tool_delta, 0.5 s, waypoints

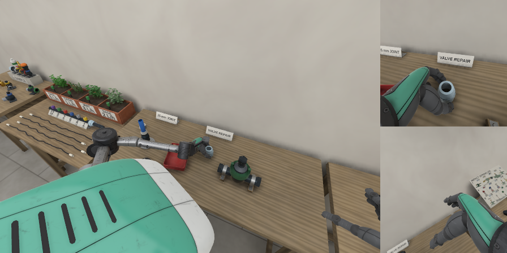R 367 433 175, -19 37 91, 91 -28 31, 96, tips 15 -12 123, 21 106 124, 4 106 125, -13 107 122, -28 104 102. L 69 721 584, 57 82 5, 9 1 -100, 59, tips 15 -10 124, 23 -84 125, 6 -84 125, -10 -40 66, -22 -39 60. Base. Camera 748, -2 68 73, 100 4 0

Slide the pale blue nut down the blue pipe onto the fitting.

R500500500 L500500506500500500484t500492500i500509500m500510500r500500500l501500499 B500500500
